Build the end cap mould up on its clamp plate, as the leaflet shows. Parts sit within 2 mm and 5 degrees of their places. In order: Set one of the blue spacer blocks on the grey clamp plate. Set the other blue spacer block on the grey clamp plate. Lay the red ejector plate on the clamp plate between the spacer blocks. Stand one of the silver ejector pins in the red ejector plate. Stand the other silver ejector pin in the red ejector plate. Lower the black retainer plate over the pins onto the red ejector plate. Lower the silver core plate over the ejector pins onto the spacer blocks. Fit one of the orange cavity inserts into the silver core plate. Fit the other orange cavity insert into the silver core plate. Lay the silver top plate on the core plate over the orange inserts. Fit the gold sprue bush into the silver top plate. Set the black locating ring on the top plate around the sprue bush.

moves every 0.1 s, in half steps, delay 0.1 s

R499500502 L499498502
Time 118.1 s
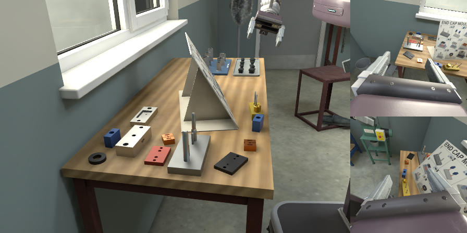C525 R575555520469544416406471519094e584460574 L595553415407535511514508599094e656466392

R502504501 L501504503
R502518501e500518500 L501518503e500520500
R501536503e500536500 L502536501e500536500
R499548502e499550502 L500548500e500548500
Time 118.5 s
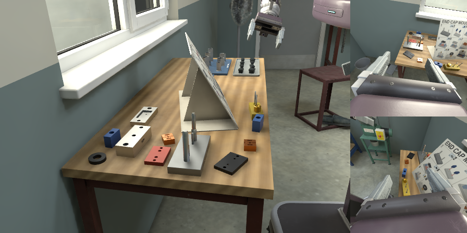C525 R575557520469545416406471519094e583462574 L595556415407535511514508599094e656468391

R499552502e497554501 L500552500e501554498
R500552500e497554501 L499552502e501554498
R499544502e501544498 L499542502e500544500
R501528503e505528497 L501526503e499526504
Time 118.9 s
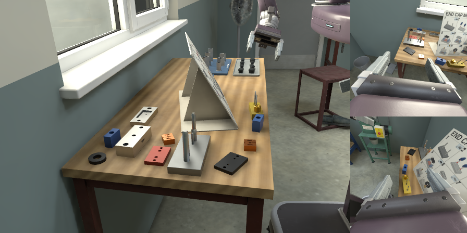C525 R575568520469544416406471519094e583473574 L595567415407535511514508599094e656479391

R501510503 L502510501
hold
hold
L499500502
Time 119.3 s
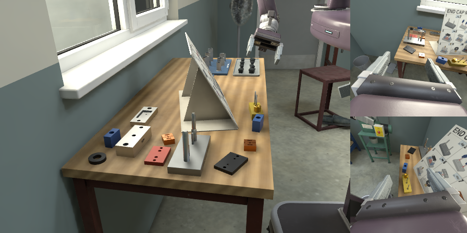C525 R575571520469545416406471519094e584476574 L595569415407535511514508599094e656482392

hold
B501499499
B505492495
B513480489
B521467482
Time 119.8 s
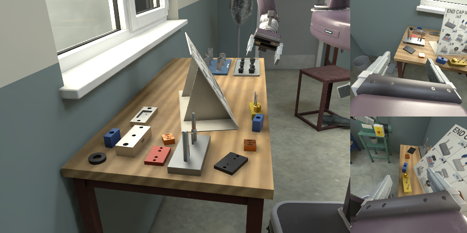C525 R575570521469545416406471519094e583476575 L595569415407535511515507599094e654482393

B527457476
B531450472
B533447471
B533448471
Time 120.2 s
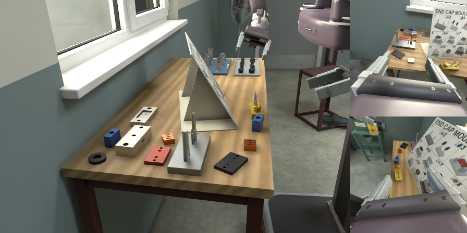C525 R567571544464544418408471525094e580476597 L580569438408535517521508597094e639482410

B530452473
B525461478
B518471484
B510484491
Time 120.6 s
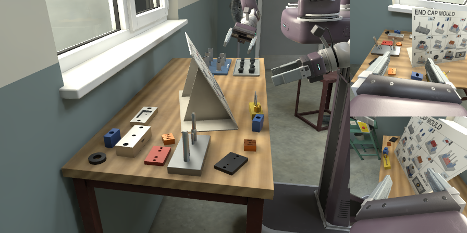C525 R560571572458544421410472532094e577476623 L565569465410535524528508596094e621483432

hold
hold
hold
hold
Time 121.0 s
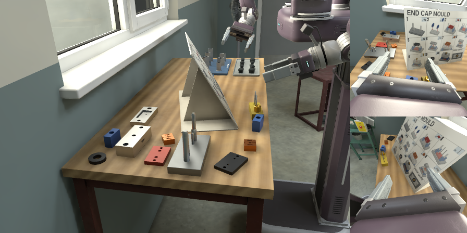C525 R560571577456544422410471534094e576476629 L562569470410535525530508595094e618483437

hold
hold
hold
hold
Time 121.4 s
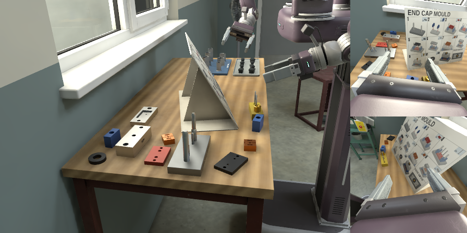C525 R559571577456544422410471534094e576476629 L562569470410535525530508595094e618483437

hold
hold
hold
hold
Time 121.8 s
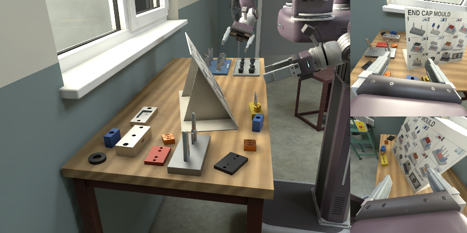C525 R559571577456545422410471534094e576476629 L562569469410535525530508595094e618483437

hold
hold
hold
R495500530500510500500 L488514486493488493490
R490500559500522500500 L479532468485478483500
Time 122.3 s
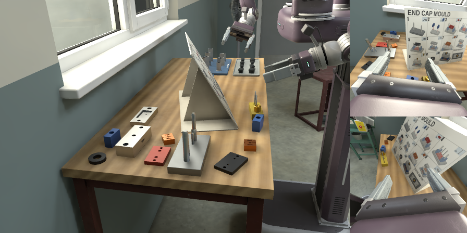C525 R559571577456545422410471534094e576476629 L562569469410535525530508595094e618483437

R489498587500534500500 L489552460474480471500
R493498602500540500500 L505568456466486462500
R500500609500542500500 L526574456461494455500
R506500609500542500500 L541572458462502451500
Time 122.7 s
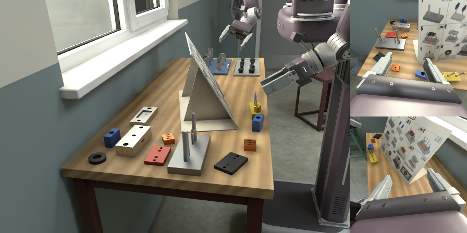C525 R557571590443545431418471549094e584476640 L560577463414550510520516597084e611482438

R512500599500540500500 L553566462464510449500
R516500586500534500500 L559560465469518446500
R517500570500528500500 L566554470475522445500
R515498553502522500500 L571546477481526444500
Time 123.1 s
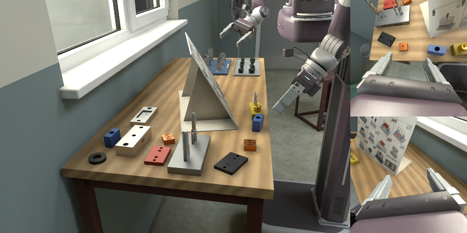C525 R559571613425544451437471572094e598476651 L570594454439579495536533587084e605481441

R509498530 L576536484487530443500
R504500511500504500500 L577528491493532444500
L573516502505534448500
L566506517514534452500
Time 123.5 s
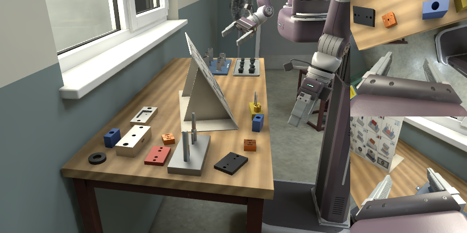C525 R561571620420544459444471578094e603476654 L585602450472596495563523574084e601478445

L550494529521532459500e472486524
L530486538527528470500
L512482538528522480500
L496484538528516490500
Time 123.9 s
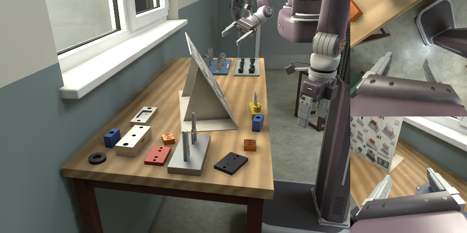C525 R561571620420544459444471578094e604477654 L595602455499599512581494558084e596475447

L486486534525512498500
L480490533520506503500
Re501496496 L476490534517504507500e478502488
L472488532515502509500
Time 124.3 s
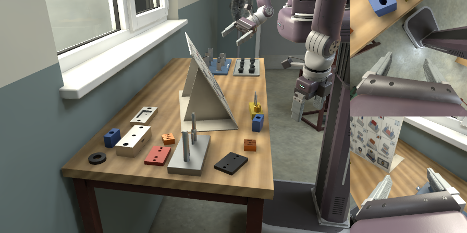C525 R561571620420544459444471578094e603477654 L593599462504596528585482549084e588475434

L472480536517502507500
L461470540521502510500
L436476544523498520500
L405474547521492530500
